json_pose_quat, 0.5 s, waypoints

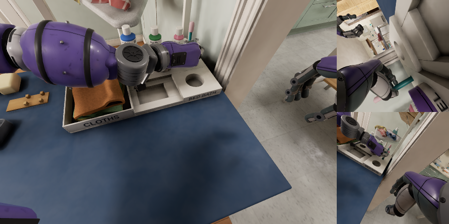R 405 -228 122, 0 0 -100, 94 35 0, 34, tips 15 22 124, 21 71 126, 4 71 125, -12 72 122. L 624 3 90, 98 -10 -19, 11 99 3, 8, tips 14 -33 125, 24 -58 125, 6 -55 125, -10 -43 56. Base. Head 8 56. Camera 197 10 356, 55 8 -83, 14 -99 0
{"right": {"position": [0.405, -0.228, 0.122], "rotation": [0.000, -0.570, -0.822, -0.001], "gripper": 0.034, "thumb": [0.015, 0.022, 0.124], "index": [0.021, 0.071, 0.126], "middle": [0.004, 0.071, 0.125], "ring": [-0.012, 0.072, 0.122]}, "left": {"position": [0.624, 0.003, 0.090], "rotation": [0.637, 0.053, 0.768, -0.024], "gripper": 0.008, "thumb": [0.014, -0.033, 0.125], "index": [0.024, -0.058, 0.125], "middle": [0.006, -0.055, 0.125], "ring": [-0.010, -0.043, 0.056]}, "base": [0.000, 0.000, 0.000], "head": [0.138, 0.978]}

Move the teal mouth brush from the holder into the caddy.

{"right": {"thumb": [0.015, 0.022, 0.125], "middle": [0.004, 0.072, 0.126], "ring": [-0.012, 0.071, 0.122]}, "left": {"gripper": 0.028, "thumb": [0.015, -0.022, 0.125], "index": [0.024, -0.069, 0.125], "middle": [0.006, -0.070, 0.125], "ring": [-0.010, -0.041, 0.061]}, "head": [0.138, 0.975]}
